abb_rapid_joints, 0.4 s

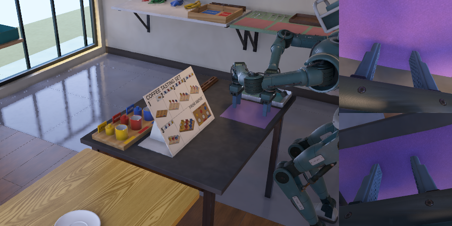R joints 97 -20 -110 85 -82 69 -78, 296 172 31, 1 -1 -100, 0 100 -1, 46. L joints 82 39 -93 98 83 -83 59, 467 167 31, -1 1 -100, 1 100 1, 46. Torso joints 292. Base. Camera -245 2008 1007, 47 -75 -47, -85 -53 0
T_ROB_R: MoveAbsJ [96.7,-19.9,-109.5,85.0,-81.7,69.4,-77.7], vmax, fine, tool0;
T_ROB_R: g_MoveTo 46.1;
T_ROB_L: MoveAbsJ [81.7,39.5,-92.9,97.8,82.8,-83.4,58.6], vmax, fine, tool0;
T_ROB_L: g_MoveTo 46.0;
Set_torso [291.8];
Set_base [0.0,0.0,0.0];

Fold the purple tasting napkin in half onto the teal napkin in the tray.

T_ROB_R: MoveAbsJ [94.7,-20.5,-111.5,83.9,-83.2,67.9,-77.7], vmax, fine, tool0;
T_ROB_L: MoveAbsJ [79.7,39.0,-93.6,96.9,81.1,-81.6,58.4], vmax, fine, tool0;
Set_base [0.0,0.1,0.0];
